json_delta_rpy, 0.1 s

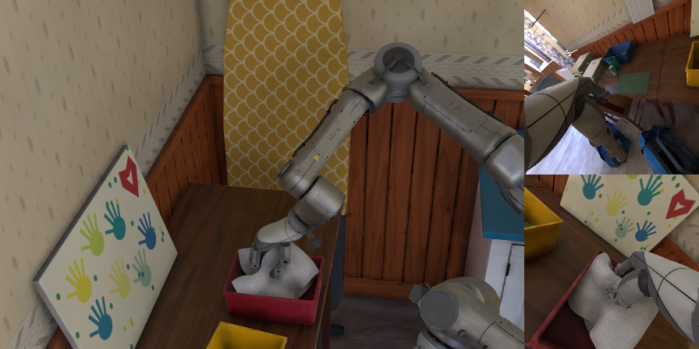R 484 -561 86, 0 0 -100, 71 -70 0, 1, tips 19 53 130, 24 71 135, 7 68 135, -11 66 132. L 606 -46 240, 0 0 -100, -100 0 0, 104, tips 9 10 133, 25 -112 135, 6 -113 135, -11 -113 131. Camera 1068 405 1169, -41 -70 -58, -84 54 -6

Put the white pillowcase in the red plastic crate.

{"right": {"position": {"x": 0.3, "y": -0.3, "z": -11.8}, "grip": 0.00}}
